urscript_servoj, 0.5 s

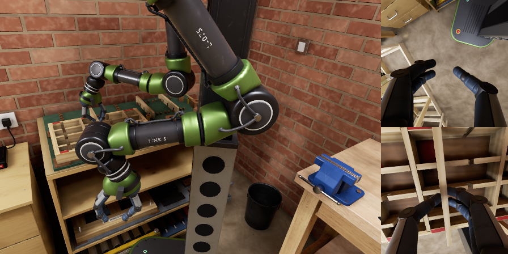R joints 16 -16 110 22 -69 124, 392 -293 964, -5 -16 -99, -82 -56 13, 5, tips 0 -12 144, 12 11 146, -12 10 147. L joints 9 -48 128 0 -108 0, 133 228 970, 20 3 -98, -97 -15 -21, 32, tips 0 25 145, 12 -24 146, -12 -24 146. Torso joints 838. Base. Camera -56 673 1513, 1 -87 -49, -100 -6 7
servoj([0.2758, -0.2839, 1.9197, 0.3908, -1.2112, 2.1632]) # right
rq_move(245) # right
set_thumb([0.000, -0.012, 0.144]) # right
set_index([0.012, 0.011, 0.146]) # right
set_middle([-0.012, 0.010, 0.147]) # right
servoj([0.1493, -0.8373, 2.2303, 0.0006, -1.8834, -0.0002]) # left
rq_move(190) # left
set_thumb([0.000, 0.025, 0.145]) # left
set_index([0.012, -0.024, 0.146]) # left
set_middle([-0.012, -0.024, 0.146]) # left
set_torso([0.838])
set_base([0.000, 0.000, 0.0000])

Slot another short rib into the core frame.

servoj([0.2803, -0.2819, 1.9147, 0.3946, -1.2093, 2.1570]) # right
rq_move(255) # right
set_thumb([0.000, 0.018, 0.126]) # right
set_index([0.012, -0.015, 0.131]) # right
set_middle([-0.012, -0.018, 0.132]) # right
